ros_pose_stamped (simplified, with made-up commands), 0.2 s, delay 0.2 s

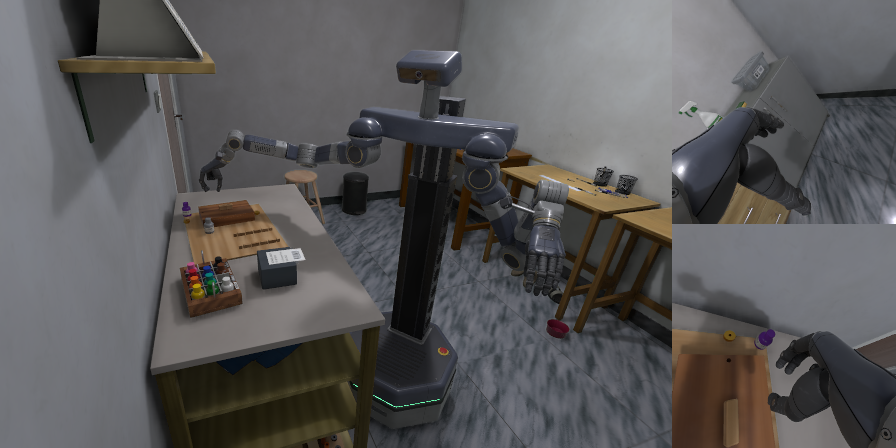R 304 -799 129, 0 0 -100, 42 -91 0, 35, tips 15 22 124, 24 71 125, 6 72 125, -10 40 66, -22 39 60. L 340 418 173, 20 4 -98, -96 -17 -20, 96, tips 15 12 123, 21 -106 124, 4 -106 125, -13 -107 122, -28 -104 102. Base. Camera 1242 408 680, -76 -48 -44, -54 84 3
right_pose: {position: {x: 0.3036, y: -0.7986, z: 0.1291}, orientation: {x: 0.976, y: 0.216, z: 0.000, w: 0.001}}
right_gripper: {position: 0.0345}
right_thumb: {thumb_x: 0.0153, thumb_y: 0.0221, thumb_z: 0.1243}
right_index: {index_x: 0.0241, index_y: 0.0715, index_z: 0.1255}
right_middle: {middle_x: 0.0059, middle_y: 0.0717, middle_z: 0.1255}
right_ring: {ring_x: -0.0096, ring_y: 0.0405, ring_z: 0.0656}
right_little: {little_x: -0.0217, little_y: 0.0394, little_z: 0.0595}
left_pose: {position: {x: 0.3398, y: 0.4177, z: 0.1729}, orientation: {x: -0.761, y: 0.640, z: -0.066, w: 0.079}}
left_gripper: {position: 0.0960}
left_thumb: {thumb_x: 0.0150, thumb_y: 0.0120, thumb_z: 0.1231}
left_index: {index_x: 0.0211, index_y: -0.1057, index_z: 0.1242}
left_middle: {middle_x: 0.0040, middle_y: -0.1062, middle_z: 0.1253}
left_ring: {ring_x: -0.0125, ring_y: -0.1069, ring_z: 0.1215}
left_little: {little_x: -0.0281, little_y: -0.1044, little_z: 0.1022}
base: {forward: 0.0000, left: 0.0000, turn_left: 0.000}

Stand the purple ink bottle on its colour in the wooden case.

right_pose: {position: {x: 0.3041, y: -0.7986, z: 0.1289}, orientation: {x: 0.976, y: 0.216, z: -0.001, w: 0.001}}
right_thumb: {thumb_x: 0.0154, thumb_y: 0.0220, thumb_z: 0.1243}
right_index: {index_x: 0.0241, index_y: 0.0715, index_z: 0.1254}
right_middle: {middle_x: 0.0059, middle_y: 0.0717, middle_z: 0.1254}
right_ring: {ring_x: -0.0096, ring_y: 0.0405, ring_z: 0.0657}
right_little: {little_x: -0.0216, little_y: 0.0394, little_z: 0.0596}
left_pose: {position: {x: 0.3402, y: 0.4176, z: 0.1728}, orientation: {x: -0.761, y: 0.640, z: -0.065, w: 0.078}}
base: {forward: -0.0517, left: -0.0766, turn_left: 0.077}
